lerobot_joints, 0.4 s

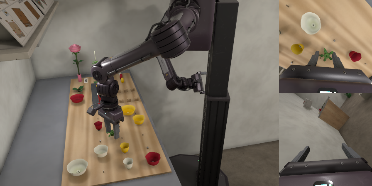R joints 37 14 -142 82 -79 14 -167, -102 -289 833, -82 -55 -18, -21 57 -79, 110. L joints 101 86 -130 108 -62 -8 -19, 343 431 926, 0 0 -100, 78 -62 0, 45. Torso joints 852. Base. Camera 71 1252 1552, 16 -87 -46, -99 -16 -4
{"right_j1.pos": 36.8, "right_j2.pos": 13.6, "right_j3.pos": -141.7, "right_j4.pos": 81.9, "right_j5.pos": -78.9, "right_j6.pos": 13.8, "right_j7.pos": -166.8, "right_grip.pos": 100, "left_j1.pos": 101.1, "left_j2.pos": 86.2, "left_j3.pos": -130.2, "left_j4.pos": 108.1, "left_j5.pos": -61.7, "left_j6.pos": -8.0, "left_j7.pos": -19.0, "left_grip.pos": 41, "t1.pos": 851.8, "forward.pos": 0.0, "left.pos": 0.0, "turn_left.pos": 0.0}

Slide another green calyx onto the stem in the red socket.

{"right_j1.pos": 37.0, "right_j2.pos": 13.7, "right_j3.pos": -141.8, "right_j4.pos": 82.3, "right_j5.pos": -78.8, "right_j6.pos": 13.9, "right_j7.pos": -166.5, "right_grip.pos": 100, "left_j1.pos": 100.4, "left_j2.pos": 77.0, "left_j3.pos": -118.0, "left_j4.pos": 111.2, "left_j5.pos": -72.1, "left_j6.pos": -4.3, "left_j7.pos": -8.3, "left_grip.pos": 34, "t1.pos": 850.7, "forward.pos": -0.2, "left.pos": -0.1, "turn_left.pos": 0.0}
